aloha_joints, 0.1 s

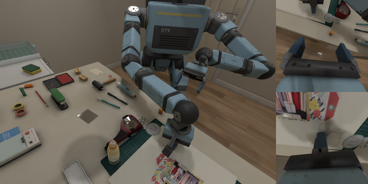R joints 67 0 -51 41 46 -96 -128, 794 -83 18, 0 0 -100, -37 -93 0, 0. L joints 64 28 -74 118 31 -69 -127, 564 1 136, 65 -45 -61, -57 -82 0, 94. Torso joints 150. Camera 1094 -244 493, -79 2 -61, -2 100 6
[1.125, 0.490, -1.287, 2.057, 0.547, -1.208, -2.224, 1.00, 1.176, 0.008, -0.883, 0.721, 0.802, -1.668, -2.229, 0.00, 0.150]

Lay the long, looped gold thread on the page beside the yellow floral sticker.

[1.125, 0.490, -1.287, 2.057, 0.547, -1.208, -2.224, 1.00, 1.176, 0.008, -0.883, 0.720, 0.802, -1.668, -2.229, 0.20, 0.150]
